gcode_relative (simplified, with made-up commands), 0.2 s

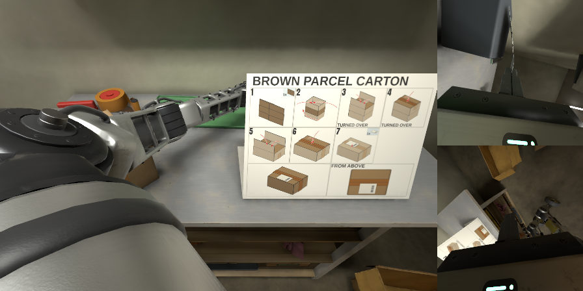R 388 -353 1085, 22 13 -97, -84 -48 -26, 0. L 715 336 928, 91 -40 -12, 11 -5 99, 0. Base. Head 48 44. Camera 95 61 1268, 48 53 -69, 74 -67 0

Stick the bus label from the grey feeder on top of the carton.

T2 G91 G1 X-0.3 Y0.0 Z18.1 A0.0 B0.0 C0.0 S0.0
